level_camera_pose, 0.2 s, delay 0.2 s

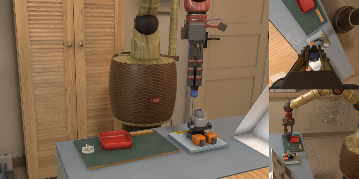R 198 206 938, 3 100 0, 13 -1 99, 30. Base. Camera 445, 0 26 97, 100 -2 0
R549552485503600500513499599030 B500500500

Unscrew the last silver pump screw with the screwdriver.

R549552484503600502455499589021
